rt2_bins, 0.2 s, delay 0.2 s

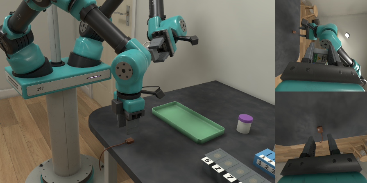R 749 -115 64, 1 0 -100, 99 -12 1, 38. L 687 48 254, 44 -86 -28, -14 -37 92, 39. Camera 1279 -539 478, -69 60 -40, 64 77 4

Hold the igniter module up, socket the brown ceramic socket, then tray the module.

0 127 126 112 128 128 131 153 128 128 128 128 128 128 253
